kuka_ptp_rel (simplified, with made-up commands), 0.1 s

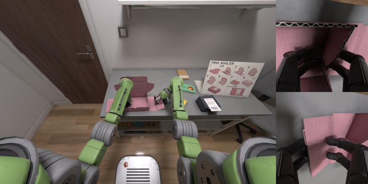R joints 8 3 62 37 68 -131 -48, 553 -180 8, -2 34 -94, -5 94 34, 20, tips 19 -18 131, 18 17 131, -18 17 130, -18 -18 131. L joints -15 -2 68 34 38 -129 -27, 537 116 1, 1 16 -99, -6 99 15, 0, tips 18 12 129, 18 -5 128, -18 -9 130, -18 9 130. Torso joints 641. Base. Head 0 50. Camera 108 -1 684, 64 0 -77, 0 -100 0

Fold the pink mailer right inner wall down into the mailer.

R: PTP_REL {A1 0.04, A2 0.05, A3 -0.06, A4 -0.02, A5 -0.02, A6 0.02, A7 -0.06}
L: PTP_REL {A1 -0.17, A2 0.29, A3 -0.14, A4 -0.27, A5 -0.17, A6 -0.23, A7 0.09}
L: GRIP(0.0)
